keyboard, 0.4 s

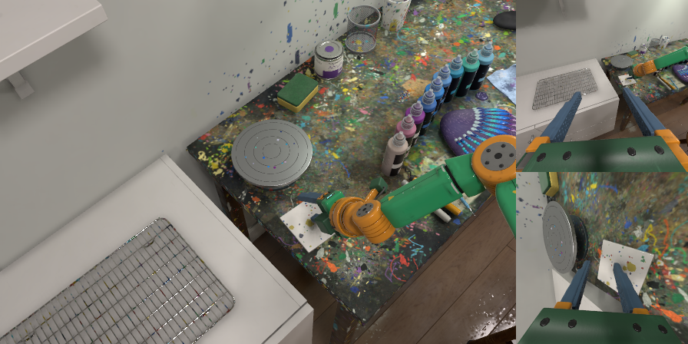R 34 831 439, -41 75 53, 47 67 -58, 44. L 17 538 21, -34 47 81, 91 -3 41, 80. Camera 868, -7 84 54, 100 9 0

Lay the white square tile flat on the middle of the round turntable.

R> a25 f1 s22 q3 z3 L> d1 w1
